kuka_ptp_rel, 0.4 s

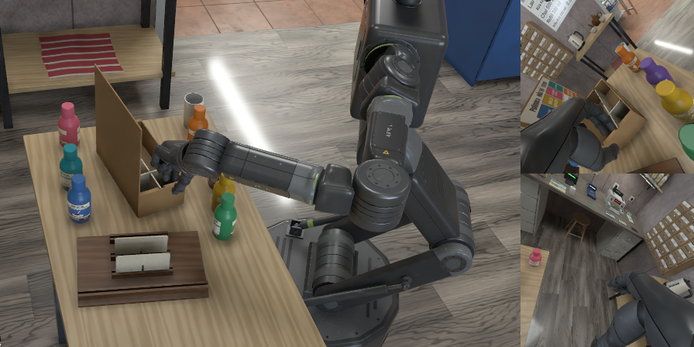R joints 118 19 -79 85 -102 96 -115, 516 -30 383, 0 0 -100, 100 0 0, 96, tips 15 -12 123, 21 106 124, 4 106 125, -13 107 122, -28 104 102. L joints 112 91 -113 102 121 -54 -64, 418 416 122, 19 0 -98, -48 87 -9, 20, tips 16 -29 124, 24 -64 125, 6 -65 125, -10 -40 66, -22 -39 58. Torso joints 272. Base. Camera 238 1414 1117, 1 -73 -68, -98 -14 14

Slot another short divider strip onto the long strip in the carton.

R: PTP_REL {A1 -0.04, A2 0.09, A3 0.00, A4 0.15, A5 0.00, A6 -0.01, A7 0.06}
L: PTP_REL {A1 -5.89, A2 -7.68, A3 -0.58, A4 -23.82, A5 13.92, A6 -9.37, A7 -24.60}
L: GRIP(20.3)
L: SET_little({little_x 0.7, little_y 0.0, little_z 1.0})
